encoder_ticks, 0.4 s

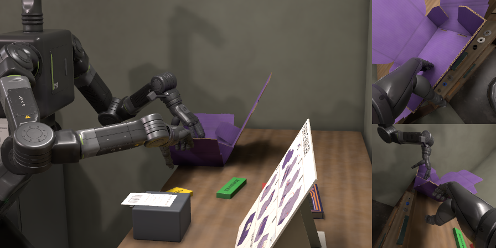R joints 42 50 -50 98 115 -48 -62, 450 -114 923, 11 47 -87, 19 85 49, 60, tips 15 9 124, 21 84 125, 4 84 125, -13 85 121, -27 84 111. L joints 21 32 -19 118 36 -91 10, 425 202 874, -10 5 -99, -92 38 12, 96, tips 15 12 123, 21 -104 125, 4 -104 126, -13 -107 122, -29 -104 102. Torso joints 318. Base. Camera 729 -1749 1398, -14 96 -22, 99 14 -2
2528,2616,1480,3165,3352,1503,1345,60,15,9,124,21,84,125,4,84,125,-13,85,121,-27,84,111,2285,2410,1829,3388,2456,1015,2165,96,15,12,123,21,-104,125,4,-104,126,-13,-107,122,-29,-104,102,318,0,0,2048

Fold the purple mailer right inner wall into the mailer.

2686,2521,1385,3146,3263,1453,1490,60,15,10,124,21,84,125,4,85,125,-13,85,121,-28,87,109,2319,2452,1832,3311,2604,1053,1963,96,15,12,123,21,-105,125,5,-102,127,-12,-107,122,-29,-104,102,317,0,0,2048
